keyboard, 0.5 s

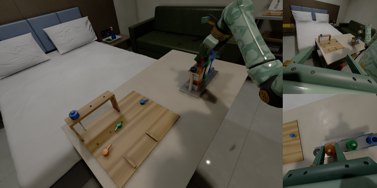R 244 315 577, -33 89 32, 70 0 72, 32. L -18 84 -228, -25 35 90, 97 6 25, 110. Base. Camera 509, -8 67 74, 99 12 0

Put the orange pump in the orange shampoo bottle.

R> f10 x32
